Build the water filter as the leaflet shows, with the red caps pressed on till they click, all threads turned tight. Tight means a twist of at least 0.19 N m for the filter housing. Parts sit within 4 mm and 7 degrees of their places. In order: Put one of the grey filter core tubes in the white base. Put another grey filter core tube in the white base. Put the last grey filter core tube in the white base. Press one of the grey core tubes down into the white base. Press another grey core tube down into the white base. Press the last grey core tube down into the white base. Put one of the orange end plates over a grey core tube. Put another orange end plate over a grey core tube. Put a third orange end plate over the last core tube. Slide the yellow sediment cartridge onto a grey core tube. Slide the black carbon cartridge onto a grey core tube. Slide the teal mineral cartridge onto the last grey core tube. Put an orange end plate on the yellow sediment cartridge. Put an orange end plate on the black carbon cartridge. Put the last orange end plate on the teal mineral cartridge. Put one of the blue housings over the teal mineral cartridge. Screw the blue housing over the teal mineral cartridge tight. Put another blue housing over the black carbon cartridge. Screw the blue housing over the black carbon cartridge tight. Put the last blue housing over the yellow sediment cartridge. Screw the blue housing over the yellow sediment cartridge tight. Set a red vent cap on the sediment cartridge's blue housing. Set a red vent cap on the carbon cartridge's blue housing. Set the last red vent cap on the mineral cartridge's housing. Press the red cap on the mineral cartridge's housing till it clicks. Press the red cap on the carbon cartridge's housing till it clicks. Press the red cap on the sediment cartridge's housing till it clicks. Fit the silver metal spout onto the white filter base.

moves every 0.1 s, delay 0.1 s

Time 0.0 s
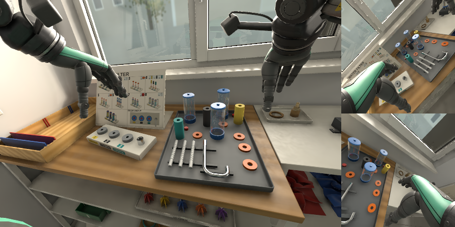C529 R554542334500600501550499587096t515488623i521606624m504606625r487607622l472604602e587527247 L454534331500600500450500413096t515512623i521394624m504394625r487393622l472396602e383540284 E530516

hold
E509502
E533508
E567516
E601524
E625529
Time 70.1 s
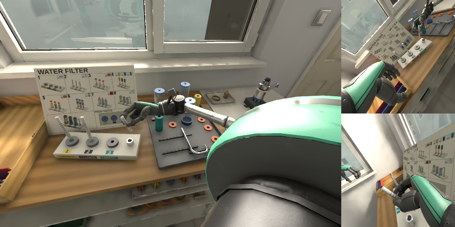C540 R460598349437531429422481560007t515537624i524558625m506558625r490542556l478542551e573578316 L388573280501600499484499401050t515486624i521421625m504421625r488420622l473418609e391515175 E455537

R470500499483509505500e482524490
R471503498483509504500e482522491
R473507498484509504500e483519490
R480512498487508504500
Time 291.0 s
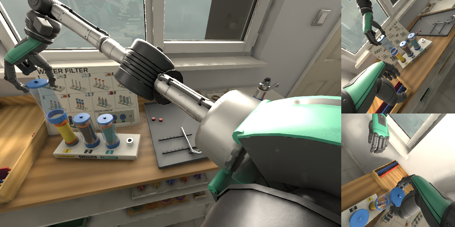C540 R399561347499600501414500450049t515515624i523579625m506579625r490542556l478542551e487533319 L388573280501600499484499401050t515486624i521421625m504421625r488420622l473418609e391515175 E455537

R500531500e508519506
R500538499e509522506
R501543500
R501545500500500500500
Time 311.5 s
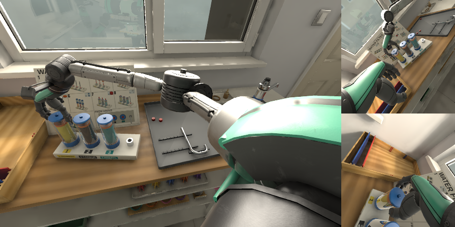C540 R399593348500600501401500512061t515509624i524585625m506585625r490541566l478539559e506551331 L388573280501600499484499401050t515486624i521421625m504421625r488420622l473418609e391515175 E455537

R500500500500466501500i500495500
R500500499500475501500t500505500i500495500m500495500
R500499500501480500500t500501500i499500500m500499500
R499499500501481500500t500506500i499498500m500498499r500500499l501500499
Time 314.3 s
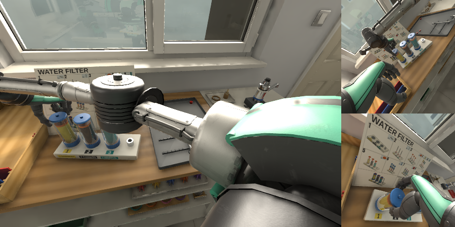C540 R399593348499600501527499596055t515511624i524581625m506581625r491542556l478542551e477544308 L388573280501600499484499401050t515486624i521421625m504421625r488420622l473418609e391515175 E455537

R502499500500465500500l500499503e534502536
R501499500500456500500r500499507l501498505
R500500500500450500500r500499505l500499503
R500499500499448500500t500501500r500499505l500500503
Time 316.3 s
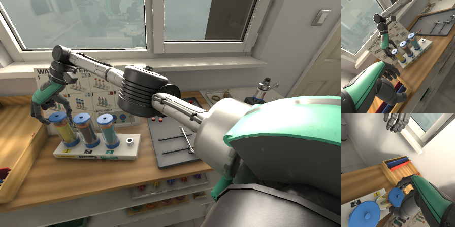C540 R399593348499600501420500440050t515514624i523579625m506578625r490540563l479539556e485544317 L388573280501600499484499401050t515486624i521421625m504421625r488420622l473418609e391515175 E455537

R500499500r500500497l500500498
R500499500500506500500l500500498
R500499500500513500500r500501497l500501498
R501500500500518500500e532513525
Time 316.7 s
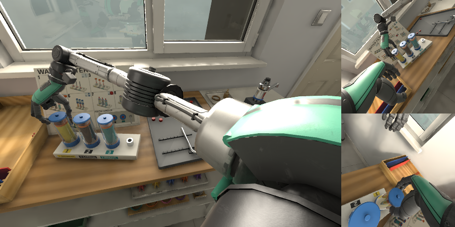C540 R399593348499600501417500444050t515513624i524578625m507578625r490540559l479540554e487545319 L388573280501600499484499401050t515486624i521421625m504421625r488420622l473418609e391515175 E455537

R500500500500519500500
R500499500500519500500t502519497r499501499l500501498
R500499500500522500500
R500500500500532500500
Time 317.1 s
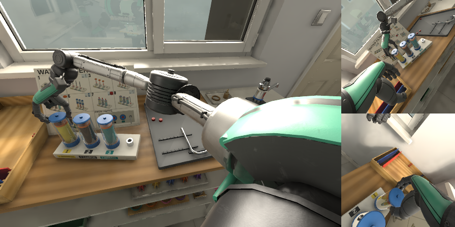C540 R399593348500600501405500468050t515514624i524578625m507578625r490541557l478541552e498549327 L388573280501600499484499401050t515486624i521421625m504421625r488420622l473418609e391515175 E455537

R501500500500542500500r500501499
R501500499500548500500e516502508
R500500499499551500500
R499500500499553500500
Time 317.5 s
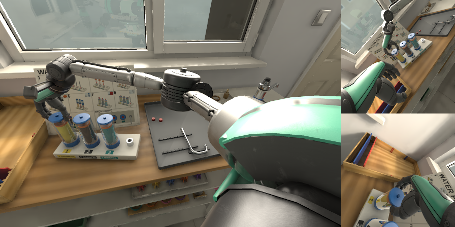C540 R399593348500600501403499526050t515514624i524578625m507578625r490542556l478541551e507550332 L388573280501600499484499401050t515486624i521421625m504421625r488420622l473418609e391515175 E455537

R499500500500553500500
R499500499500553500500t502518498r500501499
R499500500500553500500
R499500500500553499500e458491472
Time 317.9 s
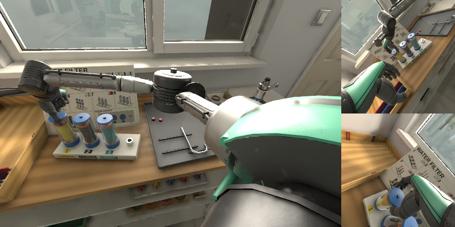C540 R399593348498600500446499584050t514514624i524578625m506578625r490543556l478541551e501550329 L388573280500600499484499401050t515486624i521421625m504421625r488420622l473418609e390515175 E455537

R500500500500552499500t503513498i499495499m500495499
R500500499500544499500t501505500i500499500m500498500
R500500499500535499500t501500500i500501500m500501500e464490465
R499500499499531499500t501499500i500502500m500502500
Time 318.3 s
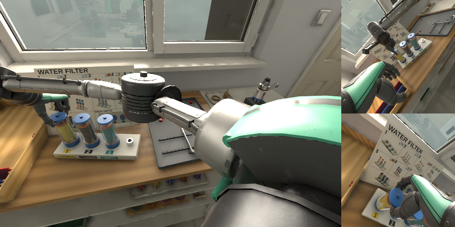C540 R399593348498600501509500600051t513512624i524578625m506578625r490543556l478541551e485547317 L388573280500600499484499401050t515486624i521421625m504421625r488420622l473418609e391515175 E455537

R500500499499520499500t502499500i500503500m500502500
R501500498500498499500t501499500i500503500m500503500e502496503
R501500500500479500500t500497500i500505500m500504500r500499502l500499501
R503500501500471500500t500497500
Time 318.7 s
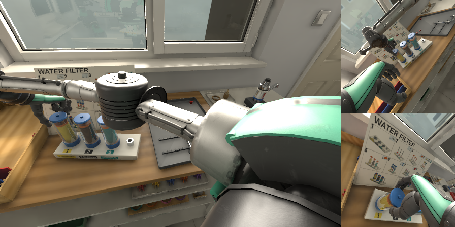C540 R399593348499600501522499597056t514511624i524581625m506582625r490543556l478541551e478544309 L388573280501600499484499401050t515486624i521421625m504421625r488420622l473418609e391515175 E455537

R502500500499464500500t501498500r500499505l500498505
R501500499500455500500t501500500r500497505
R500499500500450500500r500499506
R500499500500448500500r500499505l501500504
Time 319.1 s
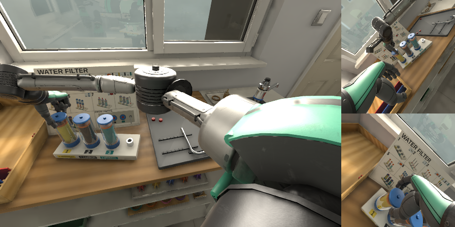C540 R399593348499600501468499595061t515509624i524584625m507585625r490540561l478539555e492546323 L388573280501600499484499401050t515486624i521421625m504421625r488420622l473418609e391515175 E455537

R500499500499448500500r500501503l501500504
R501499500499448500500r500500502l501499502
R500498501499449501500l500500501
R500499501500451501500e507504503
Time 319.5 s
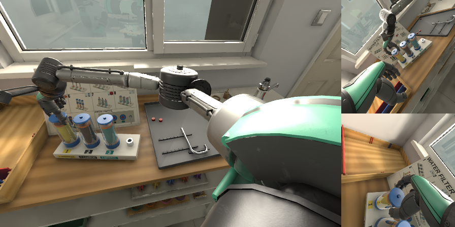C540 R399593347500600501413500549061t515509624i524584625m507585625r490540565l479539559e505548331 L388573280501600499484499401050t515486624i521421625m504421625r488420622l473418609e391515175 E455537

R499499501500452501500
R499499501499453501500
R499500500499458501500t500505500i499495500m500495500
R499499499500468501500
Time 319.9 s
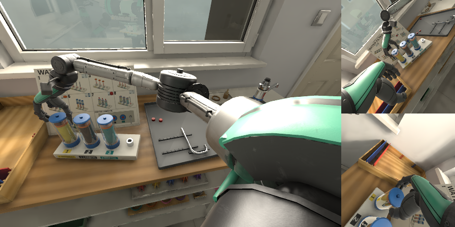C540 R399593348500600501401500484060t515509624i524584625m507585625r490540566l479539559e504550330 L388573280501600499484499401050t515486624i521421625m504421625r488420622l473418609e391515175 E455537

R500499499500476500500t500505500i500495500m500495500
R500499500500481500500t500501500i500499500m499500500
R500499500501482500500t500507500i500498500m500498500r500500499
R500500501501482500500t500513499i499494500m500495499r500500497l501500497
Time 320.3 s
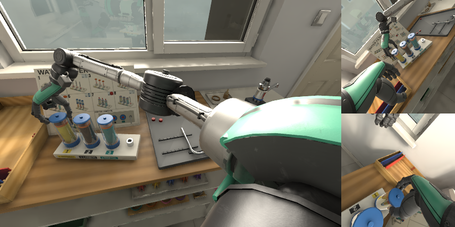C540 R399593348499600500412499453053t515512624i524580625m506580625r490540566l479539559e494549325 L388573280501600499484499401050t515486624i521421625m504421625r488420622l473418609e391515175 E455537

R500499500500493500500t500517497i499492499m500493498
R500500499500507500500t500516498i499491499r500500497
R500500500500517500500t500519497i500490499m500493499r500500497l501500498
R501499500500519500500l500500498
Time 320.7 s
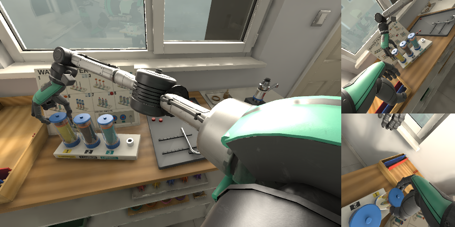C540 R399593348499600501414500449050t515514624i523579625m506578625r490540562l479539556e490547322 L388573280501600499484499401050t515486624i521421625m504421625r488420622l473418609e391515175 E455537

R500499500500519500500m500493499r500500497l500500498e524504516
R500500500500523500500t502518497r500500497l500500498
R500500500500534500500
R500500500500543500500t503518497r500501498l500501498
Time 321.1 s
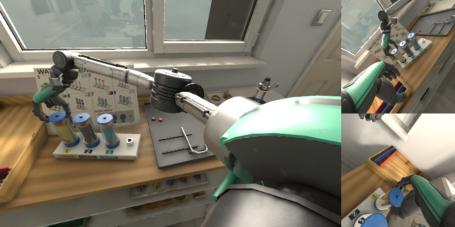C540 R399592348499600501402500479049t514514624i524578626m507578625r491540559l479539554e501549329 L388573280501600499484499401050t515486624i521421625m504421625r488420622l473418609e391515175 E455537

R500500500500548500500e514502506
R500500499499550500500
R500500499499551500500r499501499l500501499
R499500500500552500500
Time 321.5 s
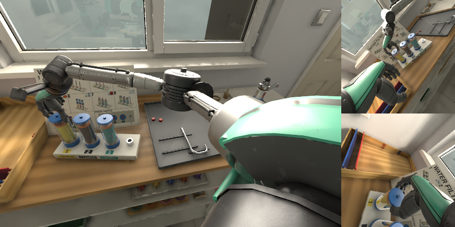C540 R399593348499600500410499544049t514515624i524579626m506578625r491541557l479540552e507550332 L388573280501600499484499401050t515486624i521421625m504421625r488420622l473418609e391515175 E455537

R499500500500553499500
R499500500500553499500t504518497r500501499l500501499e464493479
R499500499500553499500e458489473
R499500500500552499500t503514498i499493499m500495499
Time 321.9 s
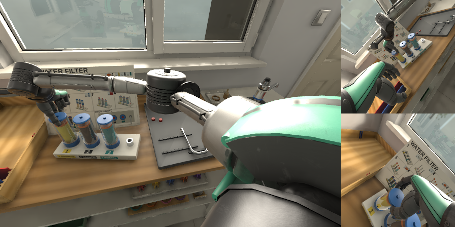C540 R399593348499600500462499593049t514514624i524578626m506578625r490542556l478542551e497549327 L388573280500600499484499401050t515486624i521421625m504421625r488420622l473418609e390515175 E455537

R500500499500544499500t501505500i500498500m500498500
R500500499500535499500t501500500i500501500m500501500r500499501l500499501e464492464
R499500499499531499500t501499500i500502500m500502500
R499500499499520500500t501499500i500502500m500502500
